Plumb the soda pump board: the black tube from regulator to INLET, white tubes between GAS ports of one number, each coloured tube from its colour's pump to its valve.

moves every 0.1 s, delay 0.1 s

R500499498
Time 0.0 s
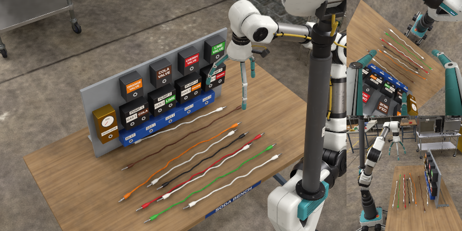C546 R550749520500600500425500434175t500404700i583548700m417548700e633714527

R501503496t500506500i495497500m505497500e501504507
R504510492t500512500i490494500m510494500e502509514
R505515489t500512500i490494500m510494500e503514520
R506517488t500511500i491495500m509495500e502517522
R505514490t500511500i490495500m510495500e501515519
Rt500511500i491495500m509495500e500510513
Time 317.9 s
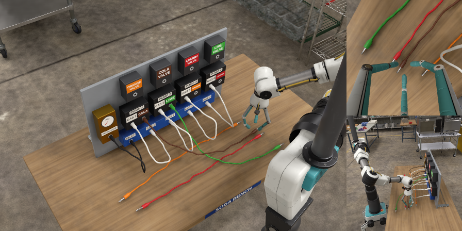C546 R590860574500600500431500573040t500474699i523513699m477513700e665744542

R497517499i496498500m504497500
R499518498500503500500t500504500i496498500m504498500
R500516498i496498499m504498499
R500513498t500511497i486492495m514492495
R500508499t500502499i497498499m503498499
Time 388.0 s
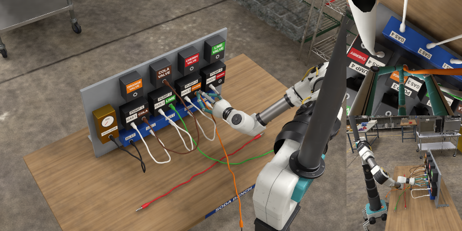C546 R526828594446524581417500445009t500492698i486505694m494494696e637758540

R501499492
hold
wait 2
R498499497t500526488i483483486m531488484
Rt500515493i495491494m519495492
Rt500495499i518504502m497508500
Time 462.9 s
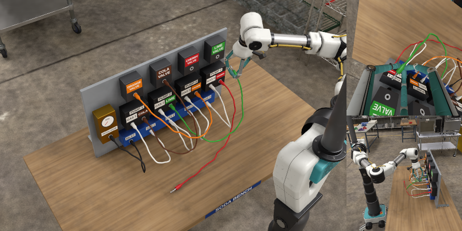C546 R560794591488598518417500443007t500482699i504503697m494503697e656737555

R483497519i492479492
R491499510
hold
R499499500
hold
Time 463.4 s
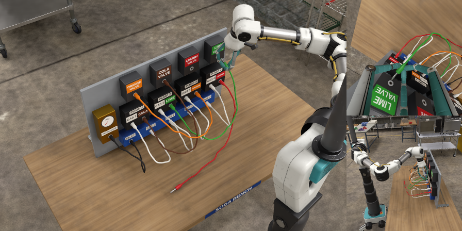C546 R553792599486597518423501437007t500482699i504503696m493502697e649737557

hold
hold
R498497500498494498500
R496495502496489497500
R495495504496489497500
R494496505
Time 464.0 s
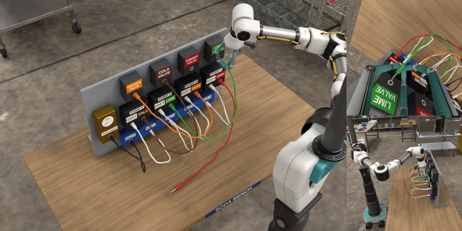C546 R553792600487598516426501433008t500482699i504503696m493502697e647737558

R495497505t500531487i493480493
R496498505500499499500
R496498504
R496498503
R498496501501500501500
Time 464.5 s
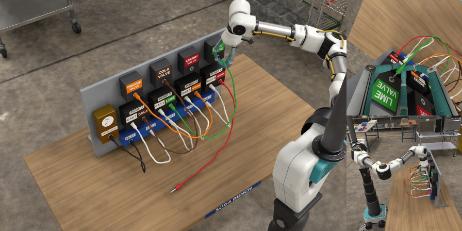C546 R551792602488598513430500429008t500482699i504503696m493503697e643736558

R499494499502500502500
R500492498502500503500
R500491498503500503500
R500490499503500503500
R499490499503500503500
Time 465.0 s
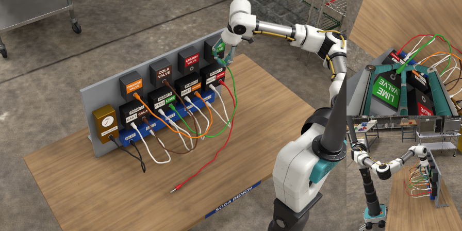C546 R550790603486598514430500429008t500482699i504503696m492503697e644736558

R500492499
hold
hold
hold
R499499499
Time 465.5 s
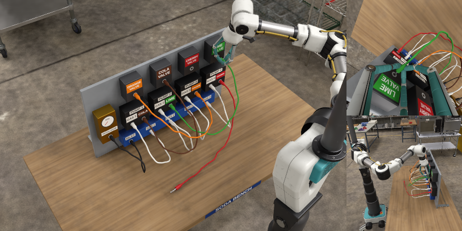C546 R550788604483597517430500429008t500482699i503504696m492502697e646736558

R499500500t500548474i481472485m523475484
R497501501t500553469i475469480m530472479
R496500503t500546476i475467480
R495499505i476466479
R494498507m529470479
R493498508t500546476i477465480m528470479
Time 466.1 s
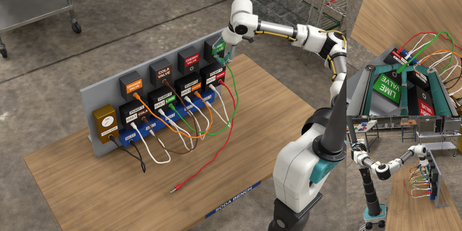C546 R550789604483597517430500429006t500484698i502505696m493504697e645736558

R494498507
hold
R496497504m527470480
hold
hold
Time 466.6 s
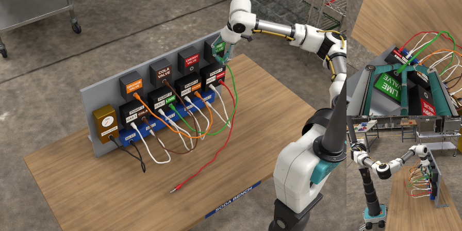C546 R549789606484597516430500429006t500484698i503504696m494503697e643736559

Ri477466481m526469480
hold
R497498503t500536483i478479486m523481486
R499499501t500513496i494491497m507491497
R501499499502500501500t500499500i500499500m499500500
R502499497504501503500t500498500i501499500
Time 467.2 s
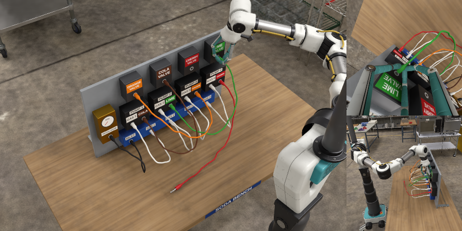C546 R549789606483597517429500429008t500484698i504506697m494505698e643736559

R503500495507502506500t500499500m499499500
R505501493511503511500m499499500
R507502491516504516500
R509503490521505520500m500498499
R510503489524506523500
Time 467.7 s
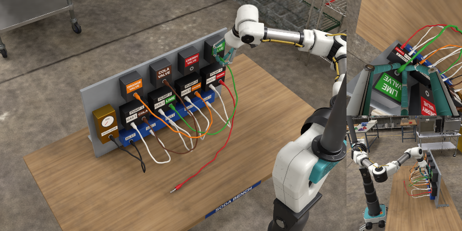C546 R549789606473591530427501432012t500481698i504507697m492506698e652738556

R510503488525506524500i500497499
R509503488525505523500t500501500m502496499
R508504488523505521500t500502500m503495498
R507504489522504519500t500504500
R506505490521504518500i499497499m504495498
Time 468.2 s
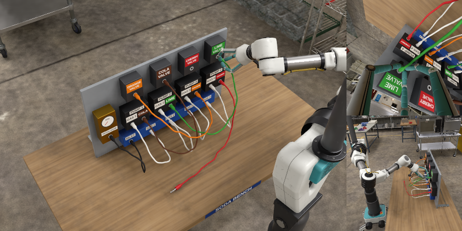C546 R551789605454565560421501439012t500483698i505506697m490506698e673742547

R506506491521504517500i498497499m504495498
R505506492520504516500m504496499
R504506492519503514500i498496499m504497499
R503506493516503512500e503513495
R503505494514502510500
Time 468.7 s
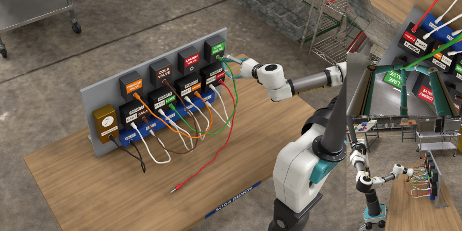C546 R552789603447536577418500443007t500486698i504506697m493502697e679748542

Rm502500500
Rm502501500
R501500498i502497499m500503500
Rt500498501i509500501m495506501
Rt500497501i512500501m493506501
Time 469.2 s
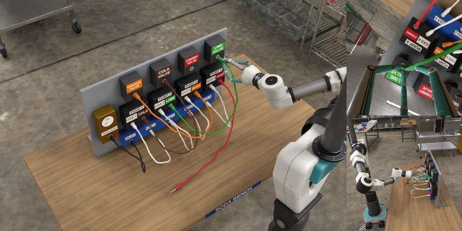C546 R553789602446524581417500444007t500486698i505506697m493504697e679751541

Rt500497501i511502502m493504502
Rt500501501i501501502m500500502
R499499499t500503500i498501501
R499498500t500505500i496500501m504497500
R498498500t500505500i496499500m505497500
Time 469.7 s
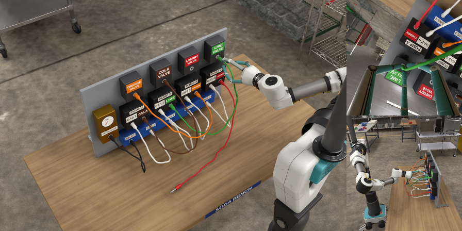C546 R553790602446524581417500444017t500486699i514507699m488507700e679751541

R498498500t500504500i496498500m505497500
R498499500t500505500i495498500m505497500
R499499500t500505500i496498500m501499499
R499499500t500499500i496498500
Rt500499500i496498500
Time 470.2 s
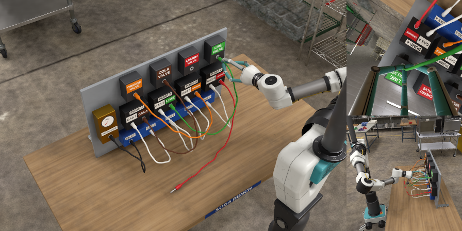C546 R552789603446524581417500444005t500492700i508505700m492505700e678752541

Ri496497500m500499500
Rt500501500i499499500
Rt500508497i491495496m509495497
Rt500514495i483491492m517490493
Rt500520491i476486487m524486488
R499498500t500524489i470483483m529483484
R498498502t500525489m530483484
R496498505i469482483
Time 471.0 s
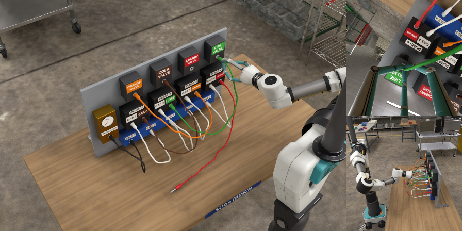C546 R552789603446524581417500444003t500492699i506503699m493505699e678752542

R493498508
R491499512
R489499516
R488499519
R488500518500501500500
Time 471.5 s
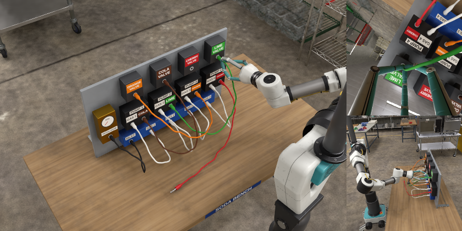C546 R551789605446524581417500444002t500492699i506504699m494505698e677753542

R491499514
R491500513
R493500510
R496500506
R498500503
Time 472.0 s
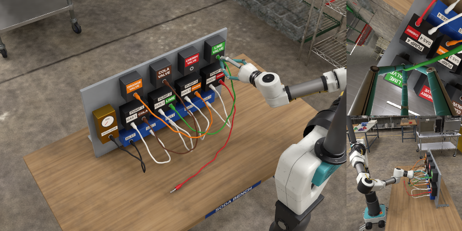C546 R550789606446524581417500445002t500492698i506503699m495505698e676754542

R500500501
R500500500
hold
hold
hold
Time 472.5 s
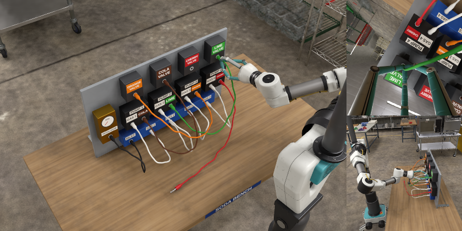C546 R550789605446524581417500445002t500492699i506503699m495505698e677753542

hold
R498500502t500519492i476486487m522486489
Rt500502497i494497495m504496496
R500499500t500486501i512507500m487506501
R504497493t500482501i517510501m483508502
R511493483t500483502i518511502m481509503
R520489467t500494501i508505501m492504501
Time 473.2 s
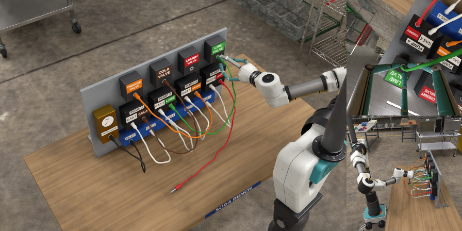C546 R551789605447524581417500445033t500476699i519511699m481511699e677753542

R525486454500498500500i501501500m499501500
R525489440500493500500t500501500i499499500
R520496428500487500500m501499500
R510507422500481499500t500501500
R499518420499476498500
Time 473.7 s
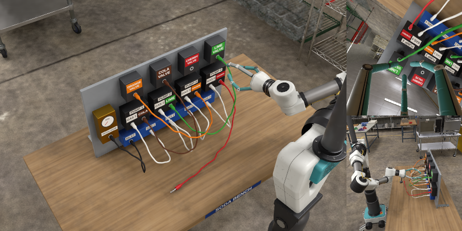C546 R558786585440524576421500438040t500473700i523513699m477513699e686746538

R489528423498472497500
R482534426496468495500
R477538430495466492500
R473539434494465489500
R471537442494467487500
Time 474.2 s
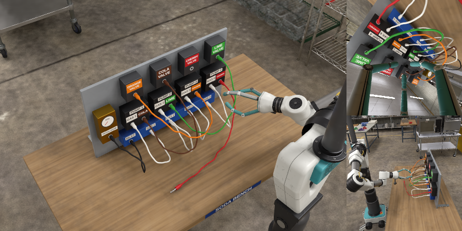C546 R551798554418531547450501413040t500474700i523513699m477513699e691741534

R472532451495470485500e488508508
R474524461496474486500
R477518468497479487500
R479515474498482488500
R481514476499484488500
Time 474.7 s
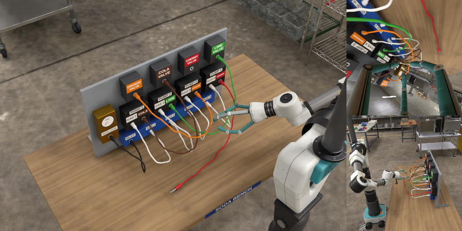C546 R540811536414549514485500401040t500474700i523513699m477513699e687745537

R480514477500485487500
R480515478501485485500
R478517476501484483500
R475520474502483480500
R471523470504481477500
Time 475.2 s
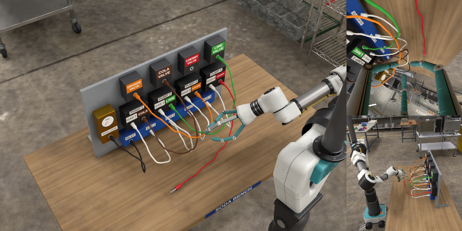C546 R532818527423564496506501400040t500474700i523513699m477513699e674746546

R467526467506478473500
R463529465508477470500e385470530
R460532463510476469500e369464520
R457534462513477468500e357466504
R456538462515477469500e354471486
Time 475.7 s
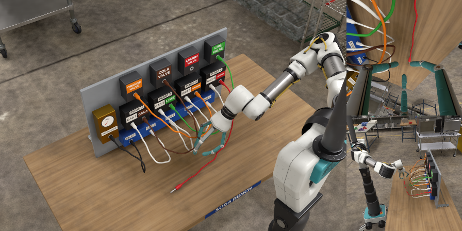C546 R520832514454587483535501406040t500474700i523513699m477513699e637739559

R454542461517478470500e356484467
R455546461517479472500e365496451
R460547464516483477500
R468544470513487483500
R479538479509492490500
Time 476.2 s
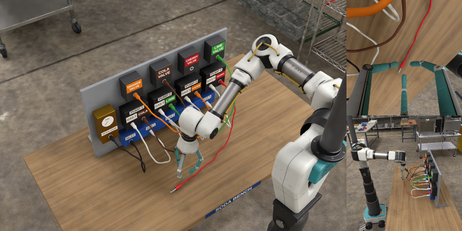C546 R505850502494600495560500420040t500474700i523513699m477513699e582733549

R488530487
R495519494
hold
hold
R500501498
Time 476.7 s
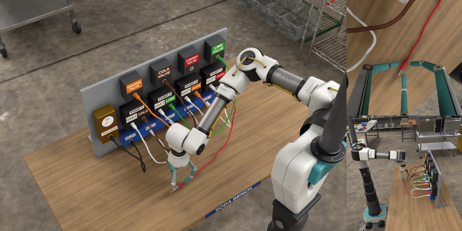C546 R501860498500600501564500423040t500474700i523513699m477513699e568740539

hold
hold
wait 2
R501504497500499500500t500506500i496498500m504498500
R502509495500498500500
R502514495i496498500m504498500
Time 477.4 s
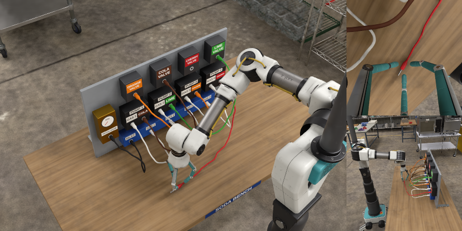C546 R501860498500600501564501423037t500476700i522513699m478512699e568740539

R501516497t500504499i496498499m504498499
R500516498t500510497i488493496m512493496
R500514499t500499500i499499500m501500500
R500509499t500496501
Rt500494502
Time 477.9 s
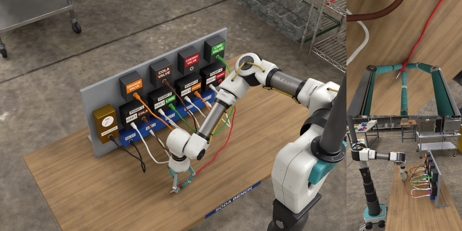C546 R501867497500600500565500424015t500485698i512507697m488507697e567745538

Ri502501501
hold
Rt500500499
hold
Rt500504500i498499500m501499500
Ri496498500m503498500
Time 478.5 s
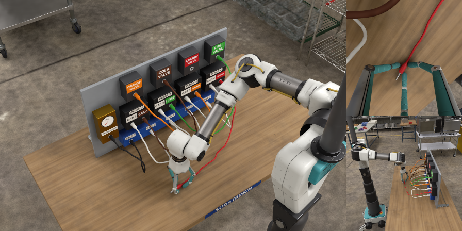C546 R501868497500600500565500424027t500480699i517510699m483510699e567745537

Rt500504500i496498500
Rt500505500i496498500m503498500
Rt500501500i496497500m499500500
Ri500499500m499500500
Rt500510497i489493496m511493496
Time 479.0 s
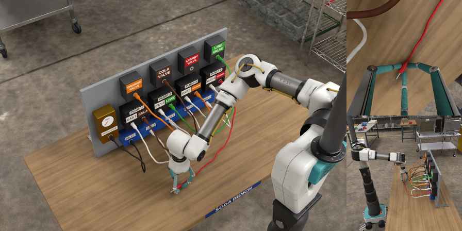C546 R501868497500600500565500424019t500484700i513508700m485509699e567745538

Rt500520493i479487490m523486491
R501498498t500523491i475485488m524485489
R502490498t500519492i486486492m510489495
R506480498t500520493i490485494m505489497e503484506
R513466500500502500500t500519493i490484494m504488497
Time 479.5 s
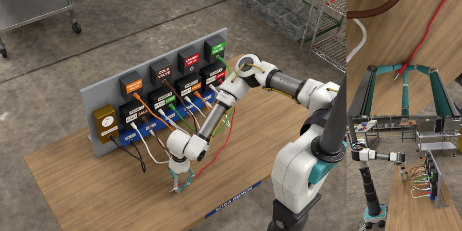C546 R502867497500600500565500424008t500486699i505508697m496507696e567745538

R522454501500504500500i490483493m505487496
R533443504499510501500t500521492i490481493m507486495
R542435509498517502500t500524491i487479491m509484494
R547432516498524503500t500527489i485478489m512483492e557457537
R548430523498529503500t500526490i484477489m513482492
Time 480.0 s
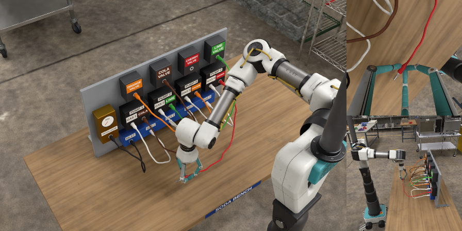C546 R510850498498600500558501419008t500485699i505507697m495506697e576733546

R545432531498533503500m512482492
R541433538498536504500t500526489i485476489m511482492
R533437546498538505500
R527441553499539505500i487477490m510483493e574470514
R518446559500540505500m509484494e565473508
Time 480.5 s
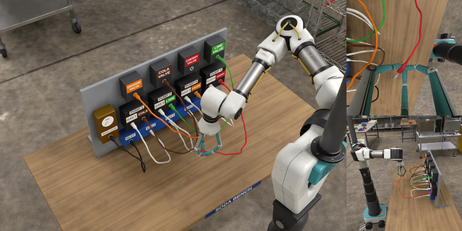C546 R527824511492600499518501402007t500483699i505505697m495504696e605718558

R512450563500540505500t500528489i488477490m508484494
R505454567501540505500
R501457571502539505500
R496461574502538504500i489476491m507484495
R491464575503536504500e517489498
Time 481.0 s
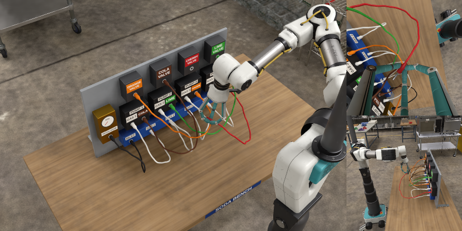C546 R533804537485599506464500407007t500483699i505504697m495504696e627709559

R487469576503532504500t500529488m506484495e506490498
R483474573503528503500e496491498
R482481566503522502500i490477491m506483495
R481488556502516502500
R483495543502510501500
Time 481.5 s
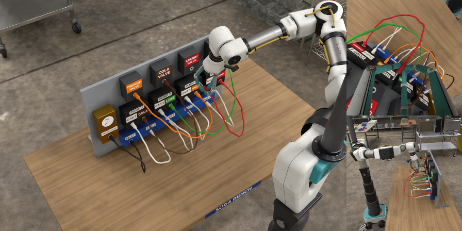C546 R529793567485598515429500430008t500483699i505504697m494503697e629705558

R486499531
R491500518i491478491m506482494
hold
hold
hold
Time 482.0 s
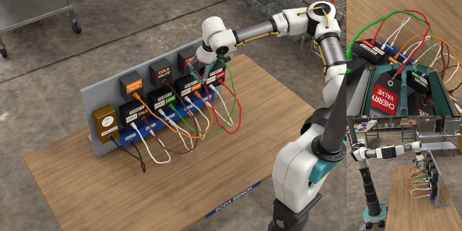C546 R524792580486597517423500436008t500482699i504504697m493503697e624706558

hold
R498497500498495498500
R496495502497491497500
R494494504497491497500
R494496505t500531487i492479492m507483494
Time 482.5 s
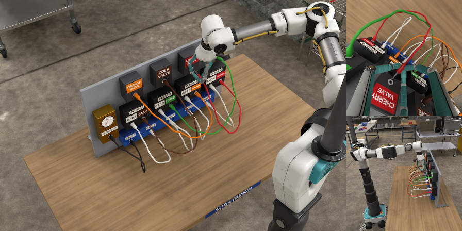C546 R523792581487598515426500432008t500482699i504504697m493503697e623706558

R494497505499498499500
R495498505
R496498504
R497498503e497497499
R498496501501500501500e499498500
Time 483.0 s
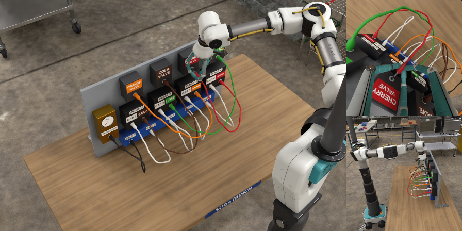C546 R521791583488598513428500430008t500482699i504504697m493503697e620707558

R499494500502500502500e504497500
R500492499503500502500
R500491499503500503500
R500491499503500503500
R499491499503500503500i493479493
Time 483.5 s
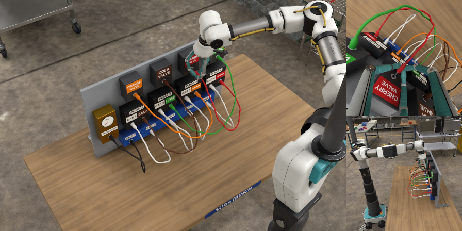C546 R521790584485598515428500430008t500482699i504504696m493503697e621705558

R500492499
hold
hold
hold
hold
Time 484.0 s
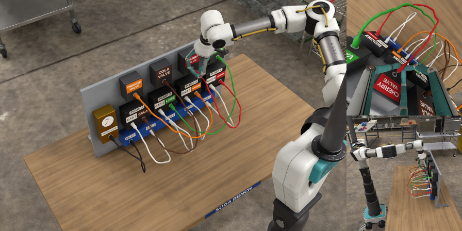C546 R521788584483597517428500430008t500482699i503504696m492502697e623705558

R499499499t500543478i489476490m514480490
R498501500t500553470i476469481m527473481
R497501501t500550472i474467479m529472479
R497500503t500546475i475465479
R496499505i476465480m528471480
